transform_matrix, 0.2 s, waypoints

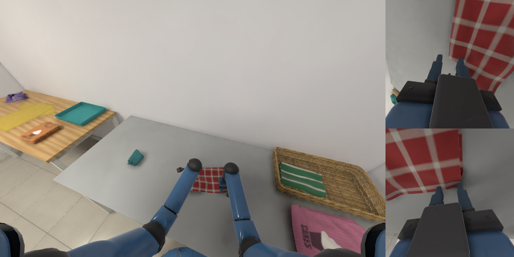R 453 -200 822, -7 1 -100, 2 -100 -1, 34. L 575 -9 883, 47 0 -88, -88 0 -47, 34. Base. Head 0 42. Camera 114 0 1656, 74 0 -67, 0 -100 0
right matrix: 0.997 0.024 -0.072 0.453 0.024 -1.000 0.005 -0.200 -0.072 -0.007 -0.997 0.822; gripper: 0.034
left matrix: 0.006 -0.883 0.469 0.575 -1.000 -0.005 0.003 -0.009 -0.001 -0.469 -0.883 0.883; gripper: 0.034
base: 0.000 0.000 0.000
head: 0.000 0.734

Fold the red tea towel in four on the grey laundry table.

right matrix: 0.997 0.024 -0.072 0.452 0.024 -1.000 0.005 -0.200 -0.072 -0.007 -0.997 0.820
head: 0.000 0.736
